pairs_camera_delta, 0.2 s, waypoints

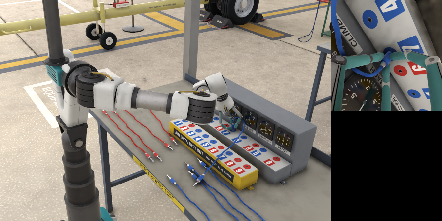R 325 75 1758, 36 67 65, -85 -4 52, 11, tips 0 -11 199, 11 7 198, -10 4 198. Base. Camera 1020, 1 -87 -49

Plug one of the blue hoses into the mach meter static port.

position x=+1 y=+13 z=+8 rotation rx=-0.2 ry=-0.1 rz=+0.3 grip=+21 thumb thumb_x=+0 thumb_y=+26 thumb_z=-11 index index_x=-33 index_y=-20 index_z=-16 middle middle_x=+33 middle_y=-17 middle_z=-17 | base forward=+0 left=+0 turn_left=+0.0
